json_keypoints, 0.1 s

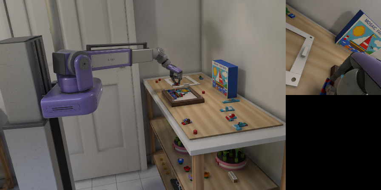R 597 481 70, 0 0 -100, 98 -19 0, 0, tips 15 39 122, 16 63 122, 6 34 80, -8 30 71, -17 31 63. Base. Camera 355 -1212 582, 1 95 -33, 100 -3 -8
{"arm": {"points": [596.5, 481.2, 189.5, 586.7, 483.3, 69.5, 606.3, 479.6, 69.5], "thumb": [15.3, 39.2, 121.8], "index": [15.6, 62.9, 122.3], "middle": [6.4, 34.1, 79.8], "ring": [-8.2, 29.6, 71.2], "little": [-17.3, 30.9, 63.4]}, "base": [0.0, 0.0, 0.000]}

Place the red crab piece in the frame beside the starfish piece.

{"arm": {"points": [588.7, 429.1, 206.5, 579.5, 433.7, 86.5, 597.7, 424.8, 86.5], "thumb": [15.4, 43.6, 120.4], "index": [15.8, 59.2, 121.5], "middle": [6.4, 33.6, 79.0], "ring": [-8.4, 29.6, 70.5], "little": [-16.6, 31.1, 63.8]}, "base": [-0.1, -0.1, 0.000]}
